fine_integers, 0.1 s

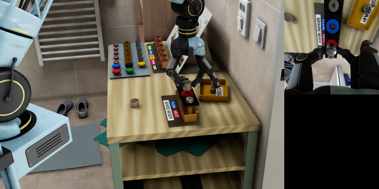R 654 -209 135, 1 0 -100, 63 -77 0, 26, tips 0 -27 175, 30 102 174, 0 23 177, -30 98 176. Camera -374 -780 724, 70 53 -47, 58 -82 -6
65421,-20913,13462,-29563,-10588,-148,2624,0,-2675,17465,3034,10159,17420,0,2279,17716,-3034,9793,17559

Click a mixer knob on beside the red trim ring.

65514,-20966,13083,-29563,-10581,-148,1170,0,490,16053,3034,10754,16992,0,-2390,14996,-3034,9781,17567
